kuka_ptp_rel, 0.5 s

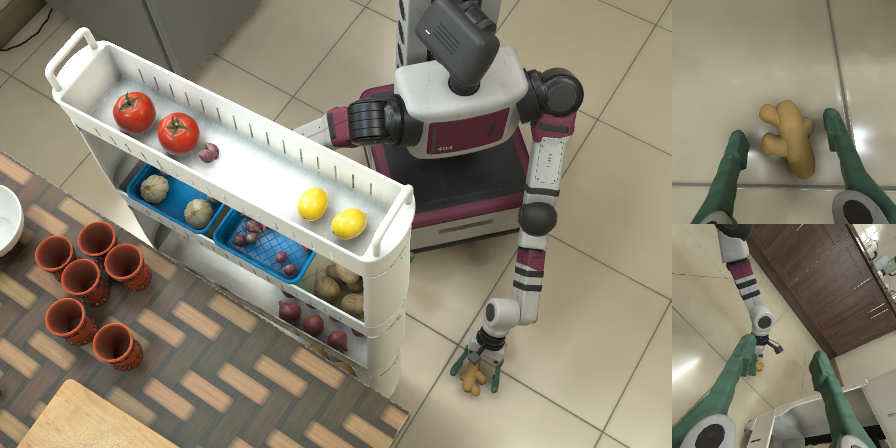R joints -25 46 122 -62 38 66, 334 -196 304, 60 78 -18, 71 -42 56, 68. L joints 46 -9 16 -159 25 -33, 558 -59 23, 48 -36 -80, -57 -82 2, 92. Torso joints 62. Camera 986 -391 1985, -42 3 -90, 20 98 -5

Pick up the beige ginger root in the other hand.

L: PTP_REL {A1 -2.10, A2 -0.71, A3 1.43, A4 -2.37, A5 -4.49, A6 3.97}
L: GRIP(85.8)
